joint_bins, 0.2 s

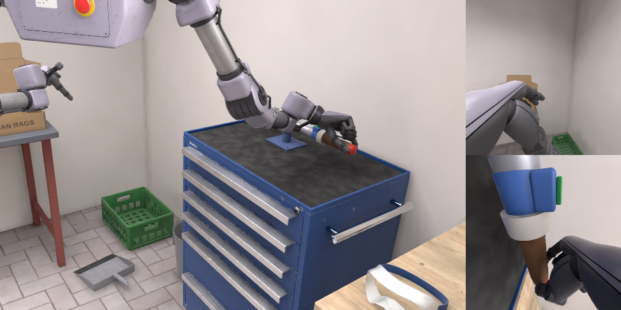R joints 15 23 50 -48 -68 46, 416 -651 90, -50 -60 -62, 68 -71 14, 12, tips 11 29 124, 22 67 126, 5 45 63, -12 43 56, -28 41 51. L joints -39 10 120 -59 -24 116, 361 318 197, 71 -20 -67, -55 -75 -36, 96, tips 15 12 123, 26 -105 124, 5 -106 125, -16 -106 122, -40 -102 103. Torso joints 726. Base. Camera -980 -574 638, 89 19 -40, 23 -97 5

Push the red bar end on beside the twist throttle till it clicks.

129 128 127 128 128 128 0 121 99 141 130 157 143 128 128 128 128 128 128 128 128 128 128 128 128 128 128 128 255 128 128 128 128 128 128 128 128 128 128 128 128 128 128 128 128 128 128 128
